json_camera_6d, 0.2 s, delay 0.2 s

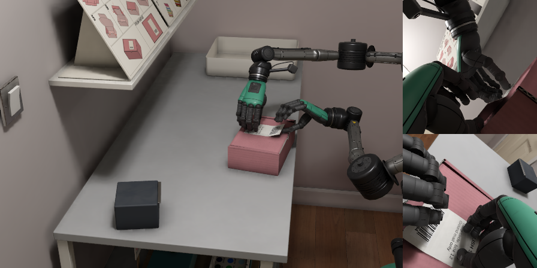R 172 -28 1844, 0 89 45, -34 42 -84, 25, tips 15 27 123, 21 67 125, 4 67 125, -12 70 121, -27 72 109. L 248 -33 1819, -85 52 -4, 51 84 19, 26, tips 15 -23 125, 21 -64 125, 5 -64 125, -13 -64 121, -28 -67 109. Base. Camera 1706, -2 -89 -45
{"right": {"position": [0.172, -0.028, 1.844], "rotation": [0.941, 0.153, -0.303, -0.339, 0.423, -0.840], "gripper": 0.025, "thumb": [0.015, 0.027, 0.123], "index": [0.021, 0.067, 0.125], "middle": [0.004, 0.067, 0.125], "ring": [-0.012, 0.070, 0.121], "little": [-0.027, 0.072, 0.109]}, "left": {"position": [0.248, -0.033, 1.819], "rotation": [-0.135, -0.145, 0.980, 0.508, 0.839, 0.194], "gripper": 0.026, "thumb": [0.015, -0.023, 0.125], "index": [0.021, -0.064, 0.125], "middle": [0.005, -0.064, 0.125], "ring": [-0.013, -0.064, 0.121], "little": [-0.028, -0.067, 0.109]}, "base": [0.000, 0.000, 0.000]}

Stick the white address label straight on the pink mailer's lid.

{"right": {"position": [0.172, -0.022, 1.849], "rotation": [0.941, 0.148, -0.304, -0.338, 0.430, -0.837], "gripper": 0.028, "thumb": [0.015, 0.026, 0.124], "index": [0.021, 0.068, 0.126], "middle": [0.004, 0.068, 0.125], "ring": [-0.012, 0.069, 0.121], "little": [-0.028, 0.072, 0.110]}, "left": {"position": [0.256, -0.031, 1.817], "rotation": [-0.135, -0.145, 0.980, 0.508, 0.839, 0.194], "gripper": 0.021, "thumb": [0.015, -0.028, 0.125], "index": [0.021, -0.064, 0.125], "middle": [0.005, -0.064, 0.125], "ring": [-0.013, -0.064, 0.122], "little": [-0.028, -0.067, 0.109]}, "base": [0.000, 0.000, 0.000]}
